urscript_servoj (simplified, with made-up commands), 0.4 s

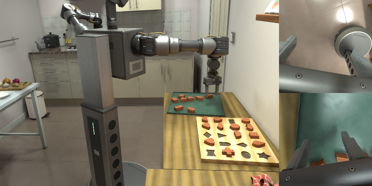R joints 86 54 -104 91 -74 -2 71, 504 -441 867, -2 -1 -100, -82 58 1, 62. L joints -12 123 7 119 -68 24 129, 371 517 1096, 0 0 -100, 0 -100 0, 110. Torso joints 761. Base. Camera -939 -1059 1433, 71 62 -34, 65 -76 -5
right: servoj([1.5069, 0.9470, -1.8199, 1.5805, -1.2876, -0.0367, 1.2475])
right: rq_move(111)
left: servoj([-0.2081, 2.1412, 0.1197, 2.0704, -1.1803, 0.4251, 2.2513])
left: rq_move(0)
set_torso([0.761])
set_base([0.000, 0.000, 0.0000])

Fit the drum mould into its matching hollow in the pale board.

right: servoj([1.5435, 0.6684, -1.9239, 1.2435, -1.2134, 0.0944, 1.1394])
left: servoj([-0.2054, 2.1434, 0.1206, 2.0695, -1.1822, 0.4294, 2.2507])
set_torso([0.760])
set_base([0.000, 0.000, 0.0004])
